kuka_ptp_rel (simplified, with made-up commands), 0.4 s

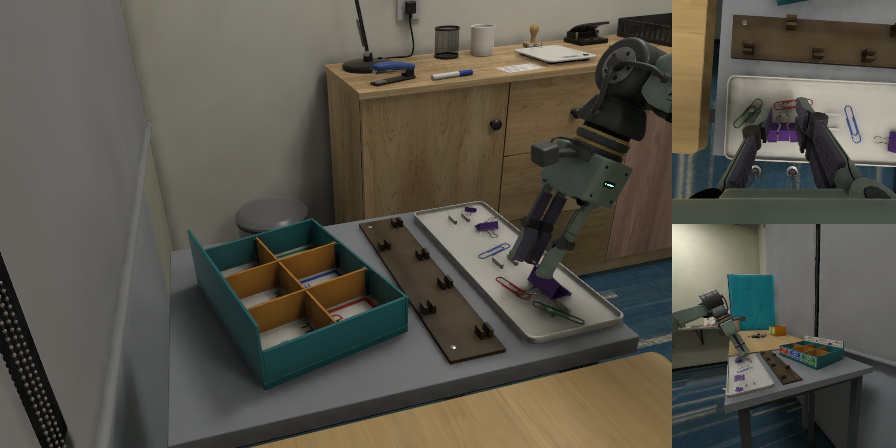R joints -61 103 69 145 91 89 -88, 582 -65 59, 42 1 -91, 2 -100 0, 30. Torso joints 491. Base. Camera 991 464 441, -23 -86 -46, -96 28 -5

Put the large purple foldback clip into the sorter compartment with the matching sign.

PTP_REL {A1 0.01, A2 -0.02, A3 0.12, A4 0.05, A5 0.11, A6 -0.05, A7 -0.05}
GRIP(9.0)
